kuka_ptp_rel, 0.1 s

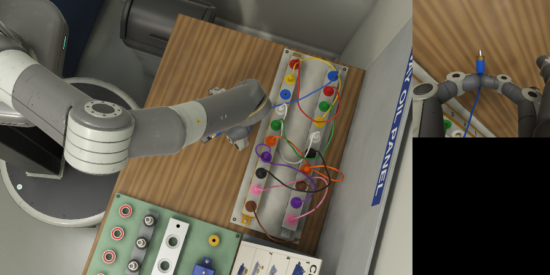R joints 38 60 46 103 145 -60 99, 560 -16 45, -15 4 -99, -65 75 12, 0, tips 0 -12 158, 30 96 175, 0 7 161, -30 99 175. Torso joints 871. Base. Camera 543 -364 1408, -2 23 -97, 99 10 0

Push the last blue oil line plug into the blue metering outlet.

PTP_REL {A1 0.51, A2 -0.89, A3 0.67, A4 1.09, A5 -0.51, A6 1.43, A7 0.00}
GRIP(0.4)
SET_ring({ring_x 0.0, ring_y -1.4, ring_z 0.5})
